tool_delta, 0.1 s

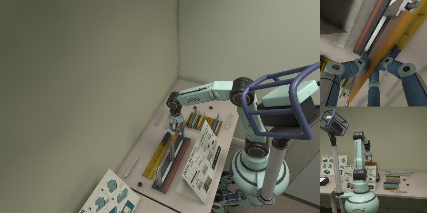R 28 1020 779, 4 100 -2, -89 4 45, 4, tips 0 -14 146, 7 4 144, -6 4 144. Base. Camera 1266, -6 72 69, 100 8 0

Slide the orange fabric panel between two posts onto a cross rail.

R500502542499500500496t500518490i496487494m504487495
